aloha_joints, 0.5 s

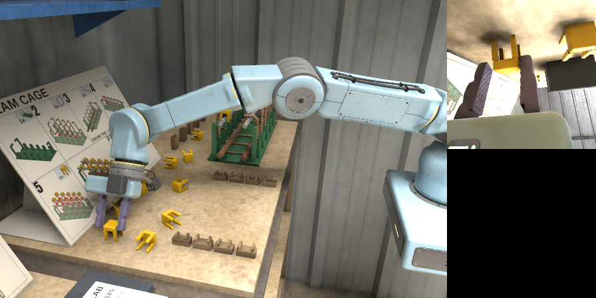R joints -24 72 -14 40 25 77 -109, 729 342 49, 0 50 -87, -100 0 1, 37. Torso joints 544. Base. Camera 376 880 468, 24 -89 -39, -97 -26 0
[-0.423, 1.258, -0.240, 0.690, 0.429, 1.339, -1.904, 0.51, 0.544, 0.000, 0.000, 0.000]

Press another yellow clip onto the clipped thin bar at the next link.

[-0.422, 1.257, -0.240, 0.691, 0.429, 1.340, -1.905, 0.00, 0.544, 0.000, 0.000, 0.000]
